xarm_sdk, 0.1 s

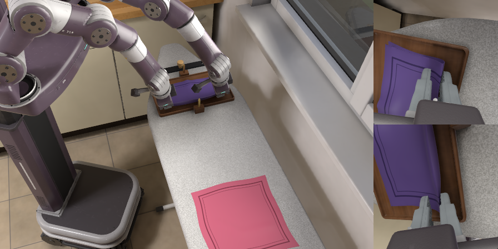R 396 108 916, 1 39 -92, 47 -82 -34, 16. L 575 209 915, 1 39 -92, 46 -82 -34, 16. Base. Camera 677 -817 1975, -14 62 -78, 98 22 0
right.set_servo_cartesian([396.3, 107.8, 916.1, -159.6, -10.9, 25.6])
right.set_gripper_position(143)
left.set_servo_cartesian([574.6, 209.4, 914.9, -159.7, -10.9, 25.4])
left.set_gripper_position(144)
base.move(0.0, 0.0, 0.0)

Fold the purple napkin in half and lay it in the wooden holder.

right.set_servo_cartesian([396.3, 107.7, 916.2, -159.6, -10.9, 25.7])
right.set_gripper_position(195)
left.set_servo_cartesian([574.5, 209.5, 914.7, -159.6, -11.0, 25.4])
left.set_gripper_position(156)
base.move(-0.1, 0.1, 0.0)
